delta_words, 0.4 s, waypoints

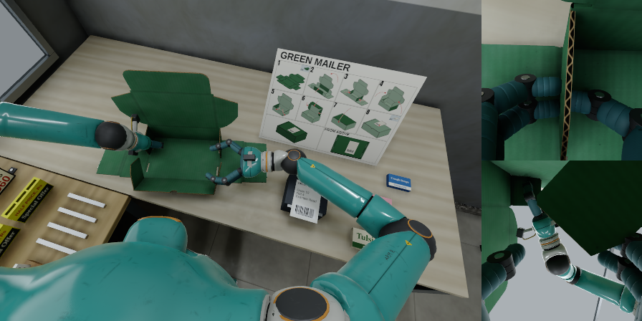R -77 600 313, -98 20 9, -6 18 -98, 70, tips 0 -44 144, 12 44 145, -12 43 145. L -312 693 427, 5 90 43, 100 -1 -8, 0, tips 0 8 128, 12 -7 130, -12 -7 131. Base. Camera 706, 1 88 47, 100 -1 0

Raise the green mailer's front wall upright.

R left 5 down 10 away 40 tipnear 9 close 1t500500500i500498500m500500500 L left 2 down 6 near 1 tipaway 0t500489493i500511494m500511493 B499500500
